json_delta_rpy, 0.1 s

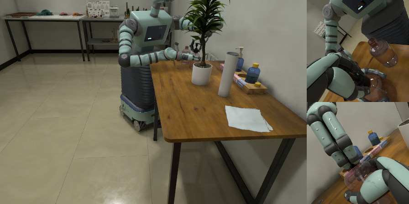R 585 47 802, 2 98 -21, 100 -2 2, 34, tips 15 17 102, 17 64 103, 5 63 105. L 588 26 857, 0 -1 -100, 78 63 0, 23, tips 13 -22 105, 20 -58 106, 6 -58 105. Base. Camera 1457 -945 1180, -70 51 -49, 58 82 2

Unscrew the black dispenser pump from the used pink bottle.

{"right": {"grip": 0.24}, "left": {"position": {"x": 0.0, "y": -0.6, "z": 0.4}, "rotation": {"roll": 0.3, "pitch": 0.0, "yaw": 9.5}, "grip": 0.10, "thumb": {"thumb_x": 0.1, "thumb_y": -2.5, "thumb_z": -0.7}, "index": {"index_x": 0.2, "index_y": 4.1, "index_z": -0.6}, "middle": {"middle_x": 0.0, "middle_y": 3.8, "middle_z": -1.0}}}
